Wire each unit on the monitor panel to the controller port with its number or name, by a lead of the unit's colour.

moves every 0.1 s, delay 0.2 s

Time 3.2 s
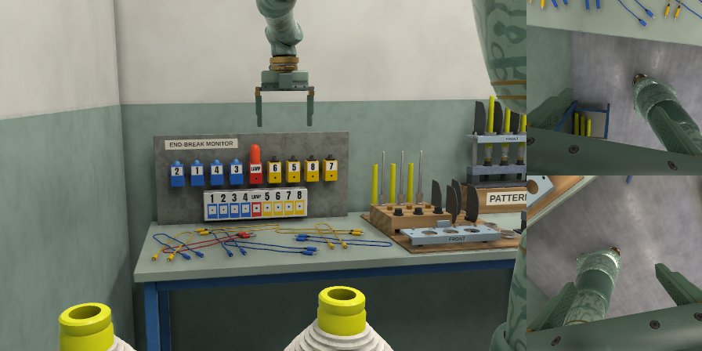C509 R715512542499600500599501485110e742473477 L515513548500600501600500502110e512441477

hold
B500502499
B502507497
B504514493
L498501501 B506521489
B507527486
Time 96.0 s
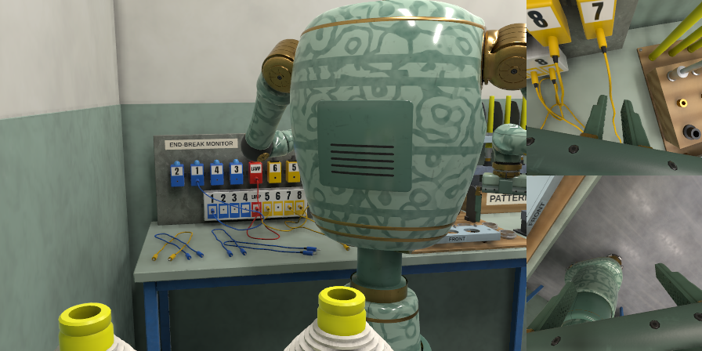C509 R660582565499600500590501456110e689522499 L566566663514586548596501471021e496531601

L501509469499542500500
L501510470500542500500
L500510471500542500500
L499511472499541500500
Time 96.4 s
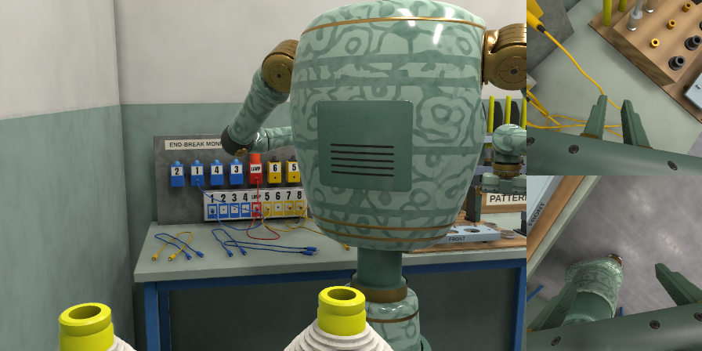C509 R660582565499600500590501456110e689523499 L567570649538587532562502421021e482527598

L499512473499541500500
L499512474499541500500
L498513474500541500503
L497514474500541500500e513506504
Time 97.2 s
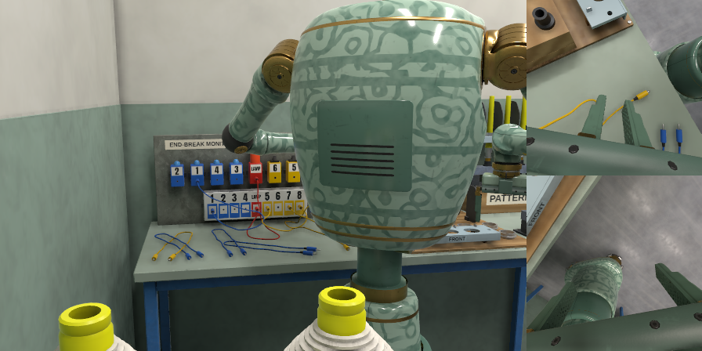C509 R660582565499600500590501456110e689522499 L566582625540588473441502420024e483525601

L495522475500540500500
L495529474499538500500
L495534475500533501500
L496532482500520501500
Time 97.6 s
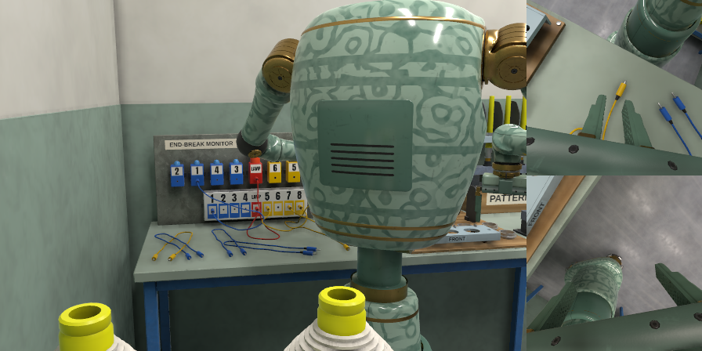C509 R660582565499600500590501456110e689522499 L565591614517587454405501467024e493528603

L498525491
L499513496501501500500
L499504499
hold
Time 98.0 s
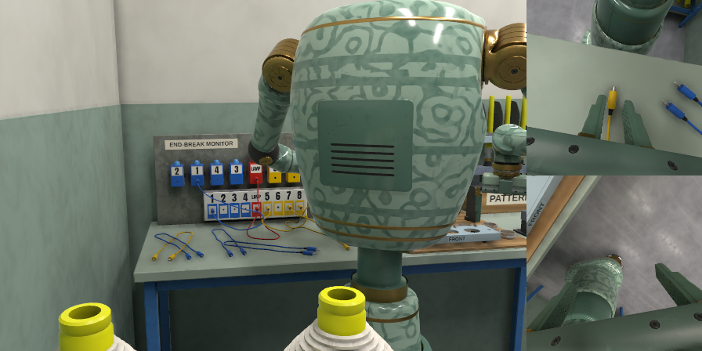C509 R660582565499600500590501456110e689522499 L564604608504587451400500492024e501534600

hold
hold
hold
L501502499497497500500
L501506497495494500500
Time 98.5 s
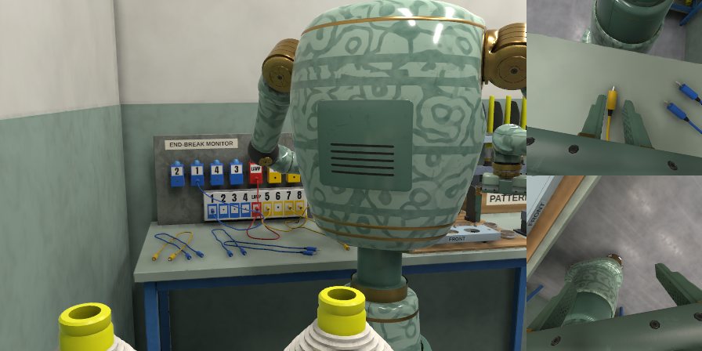C509 R660582565499600500590501456110e689522499 L563604608504588452400500492024e501534600

L501509497
L501511497499498499500
L500509498
L500506499
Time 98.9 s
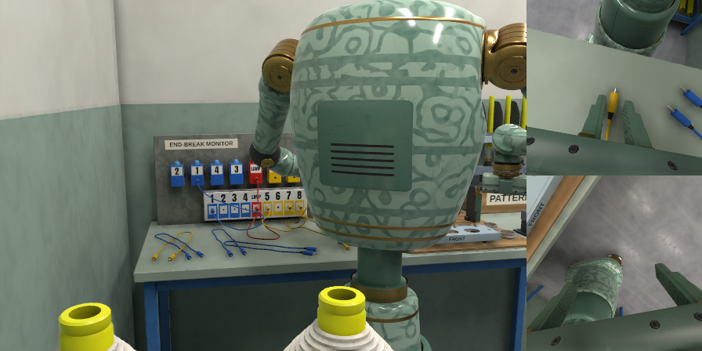C509 R660582565499600500590501456110e689522499 L564607607507585448401500487024e502535599

hold
L500501499
L499500499500500500476
hold
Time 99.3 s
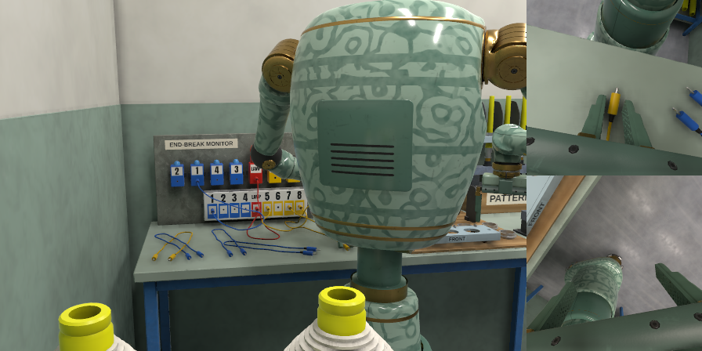C509 R660582565499600500590501456110e689522499 L564610606508585448401500486024e503536598

hold
hold
hold
hold
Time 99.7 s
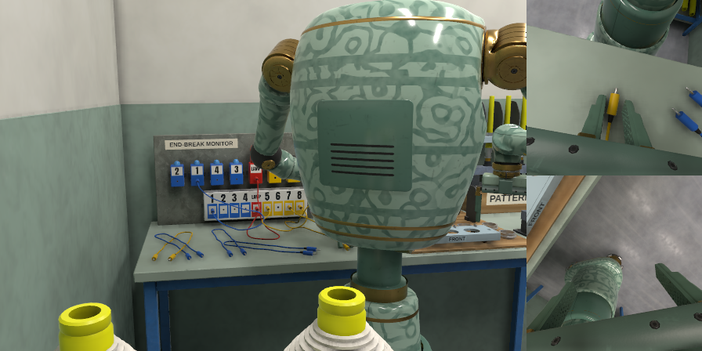C509 R660582565499600500590501456110e689522499 L564610606508585448401500486024e503536598

hold
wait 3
L499488502
L498476505500498500500
L494467512500488500500
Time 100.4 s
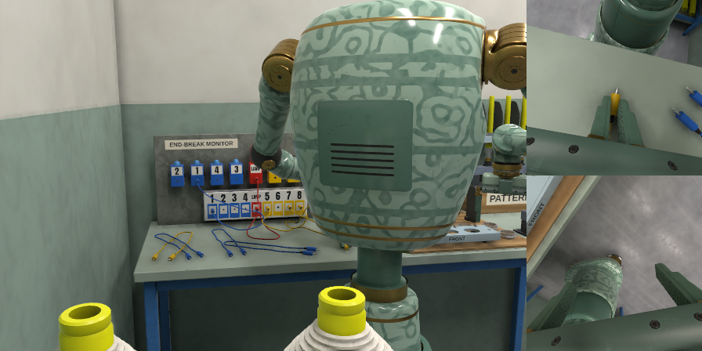C509 R660582565499600500590501456110e689522499 L564609606508585448401500486011e503536598

L490465518500476500500
L489469521500468500500
L490475521500464500500
L491480521500463500500
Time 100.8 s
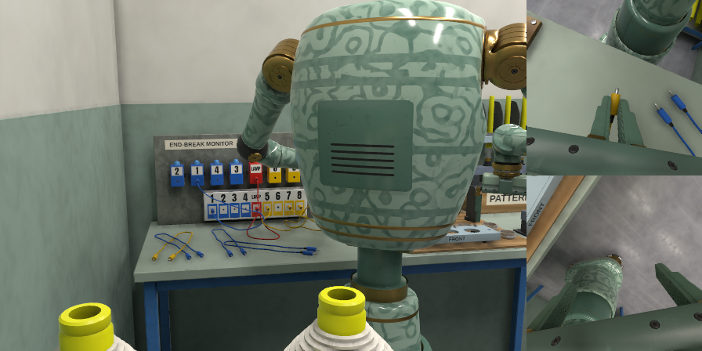C509 R660582565499600500590501456110e689522499 L561595612519586452407501463011e493531600

L491483520500463500500
L491485520500463500500
L491486520500464500500
L491487521500463500500e475489488
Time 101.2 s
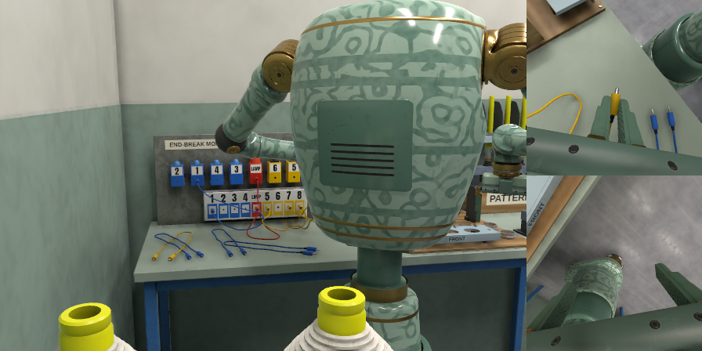C509 R660582565499600500590501456110e689522499 L557587621541586469440500420011e478525597

L490488521500464500500
L490488521501463500500
L490488521501463500500
L490489521500464500500
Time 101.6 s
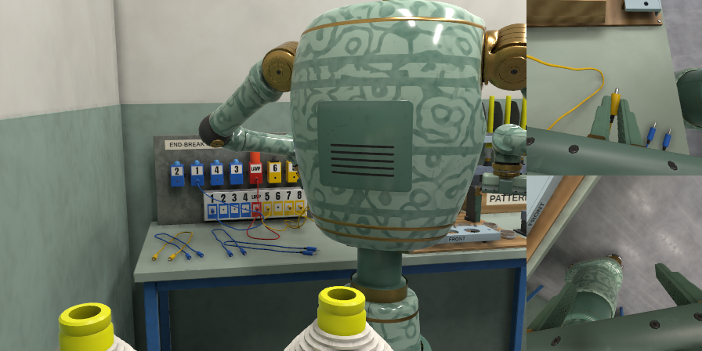C509 R660582565499600500590501456110e689523499 L553582630551586495491500400011e468519593

L489489522500464500500
L488490522500463501500
L488491522500463501500
L488491523500463500500
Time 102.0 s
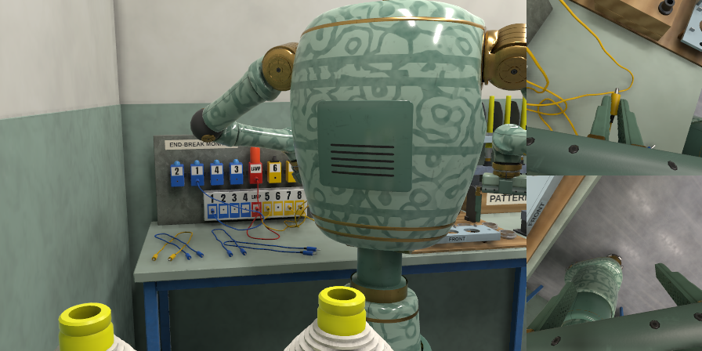C509 R660582565499600500590501456110e689523499 L548577639546586523544501410011e462515590

L487491524500463500500e511516498
L487490526500463500500
L486491527500463500500
L485492529500463501500
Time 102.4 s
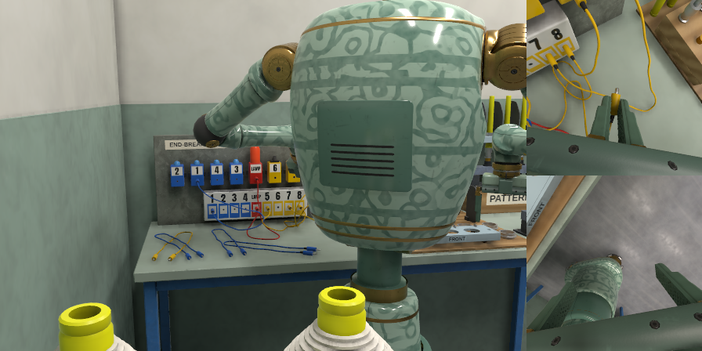C509 R660582565499600500590501456110e689523499 L542573650527586543584500446011e464519589

L484492532500463501500
L484492539500468500500
L484494544500476500500
L488497537500486500500
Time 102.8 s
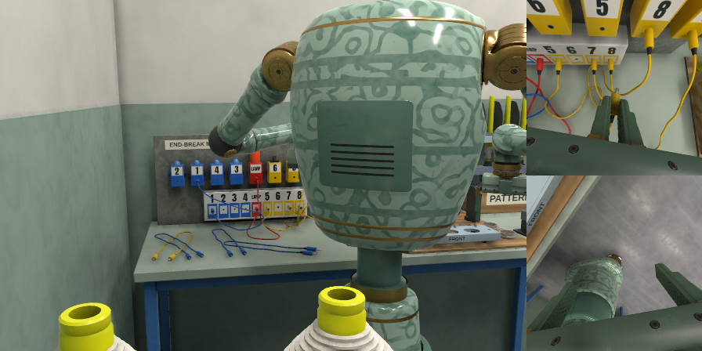C509 R660582565499600500590501456110e689523499 L536570661504586550600500491011e474526592

L493499525
L497499512
hold
L500500500
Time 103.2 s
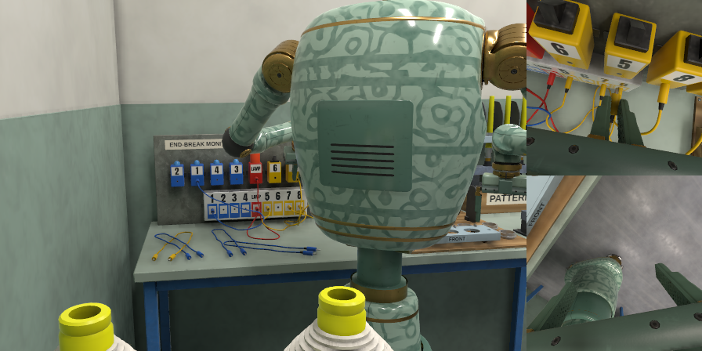C509 R660582565499600500590501456110e689523499 L531568677493586550599500514011e483528598

hold
hold
L499500504
L499499507
L499499508
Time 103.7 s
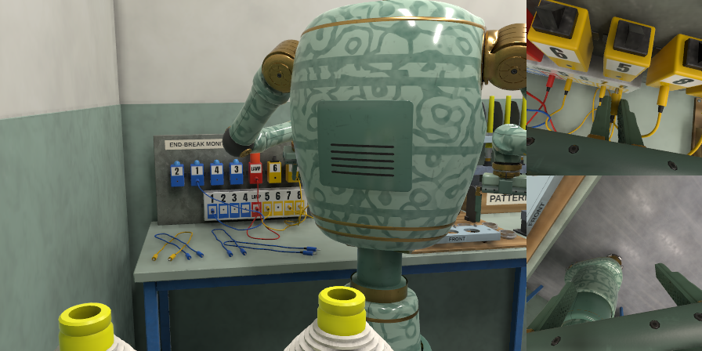C509 R660582565499600500590501456110e689523499 L531568677493586550599500514011e483527599

L499499507
L499500506
L499500506
L499499507
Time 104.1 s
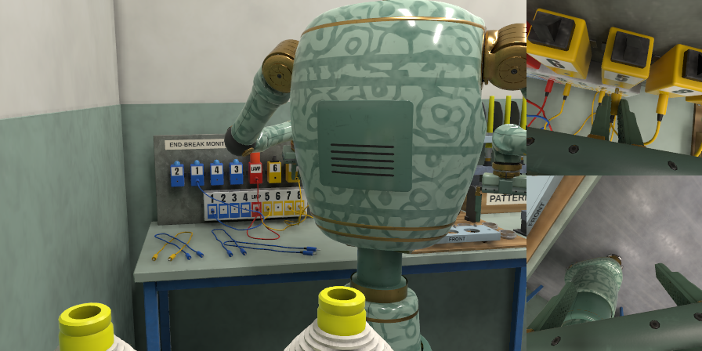C509 R660582565499600500590501456110e689523499 L530568681493586550599500514011e485527600

L500499509
L499499511
L499499511
L499499510
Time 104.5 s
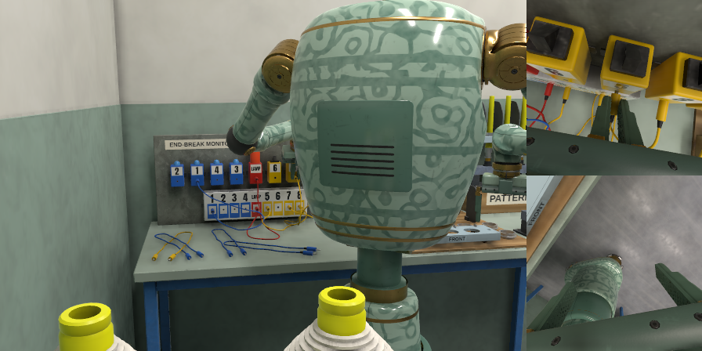C509 R659582564499600500590501456110e689523499 L530568683493587549599500514011e486526601

hold
hold
hold
L500499503
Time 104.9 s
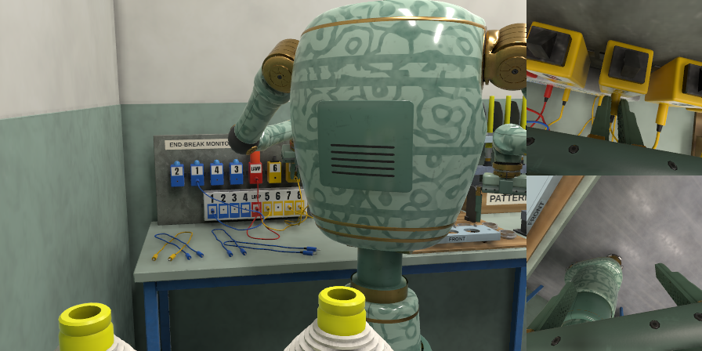C509 R660582564499600500590501456110e689523499 L529568684493587548599501514011e487526602

L501499500
hold
L501499500501501500510
hold
hold
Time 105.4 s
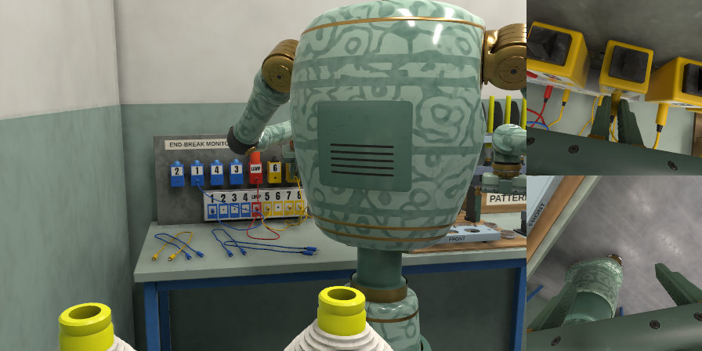C509 R659582565499600500590501456110e689523499 L529568684492587549599500514011e486526601

hold
L499499497
L499496487
L496493476500501500500
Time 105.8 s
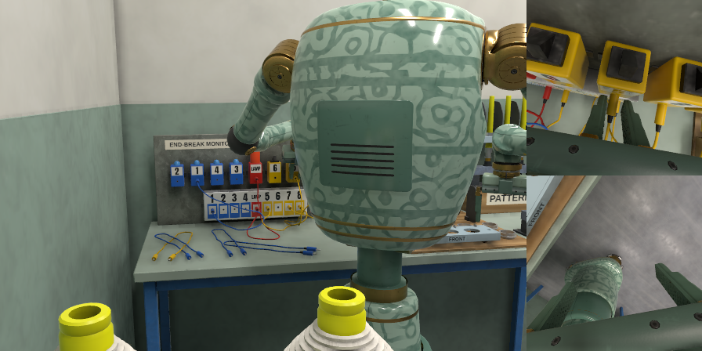C509 R660582565499600500590501456110e689523499 L530568684493586550599501513021e486526601

L487493463500507500500
L477496453500515500500
L470500450500525500500
L468503453499533500500
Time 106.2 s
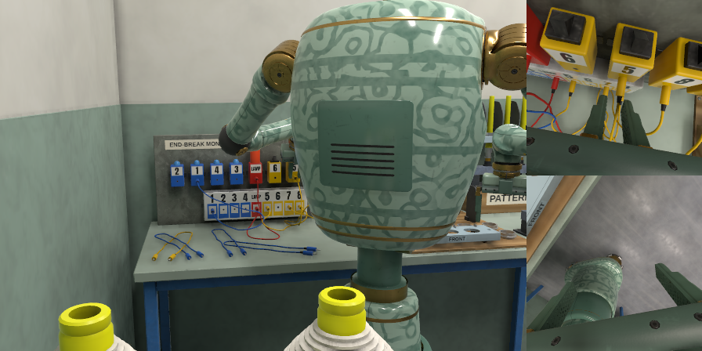C509 R660582565499600500590501456110e689523499 L528566674495586550600500509021e478526596

L473504462499532501500
L479504472500528501500e471420499
L483505477500525500500e492409518
L481506475499529500500
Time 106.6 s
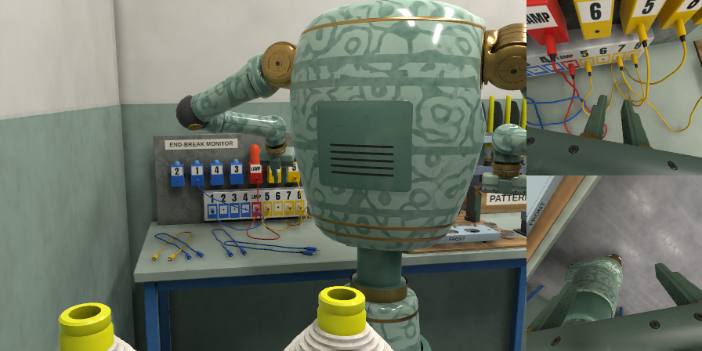C509 R659582565499600500590501456110e689522499 L515567655515586549595501468021e452503584

L474508469499535500500
L468509465499539500500
L465510464499541501500
L465512464500542501500
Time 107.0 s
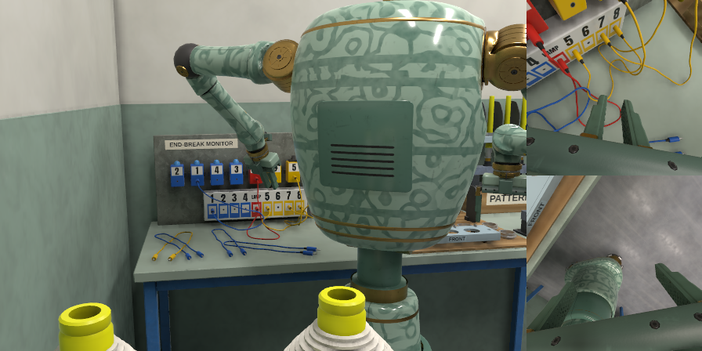C509 R660582565499600500590501456110e689523499 L507571644534586538573502431021e453468592

L466514465499542500500
L465515465499542500500
L464515466499542501500
L464516467499541501503
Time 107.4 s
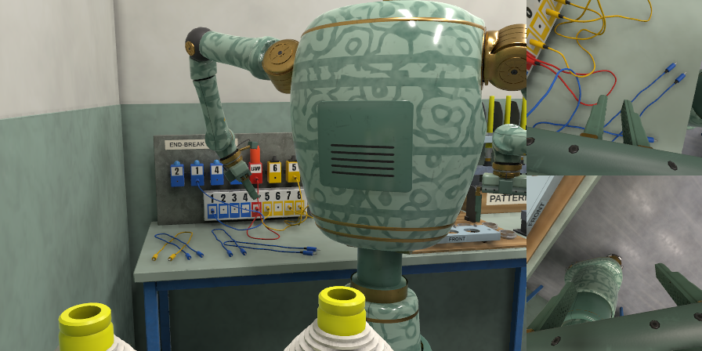C509 R660582565499600500590501456110e689523499 L493576628549587512520502402021e460460599

L463518467499541501500
L462521467499541501500
L460523467500541500500e488526493
Re500499500 L465521472500535500500e484526485
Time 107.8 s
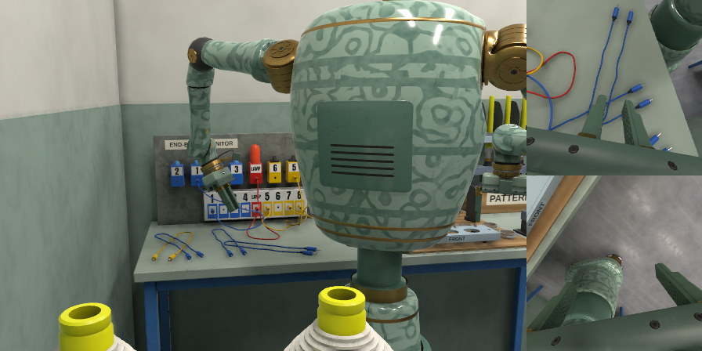C509 R660582565499600500590501456110e689523499 L478583614545587481459502409024e460467601

L476515482500521501500e488519487
L487510491500510501500e493512491
L492508494500506501500e494510492
L493508494500505501500e491511487
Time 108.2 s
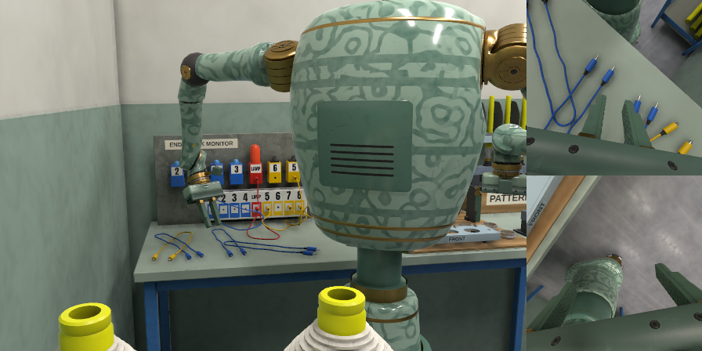C509 R659582565499600500590501456110e689522499 L465591603532587463423502437024e456477596

L492507494500505501500e487513480
L486504494501505501500e480517467
L488506494501505500500e479528457
L495510493500505500500e486530465
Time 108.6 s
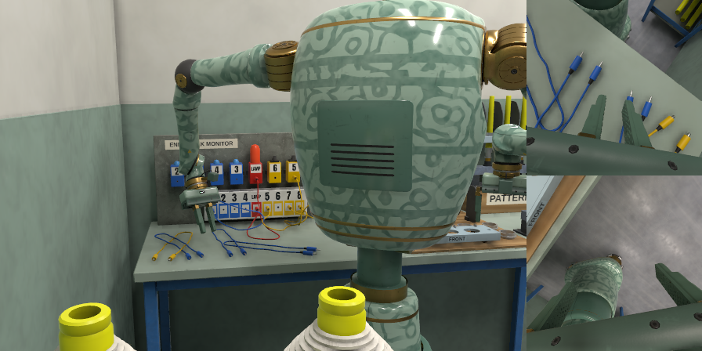C509 R660582565499600500590501456110e689522499 L460595600527587459416501445024e451482591

L497512493499506500500e496523482
L493514495e501518492
L493518495e502521491
L496514496
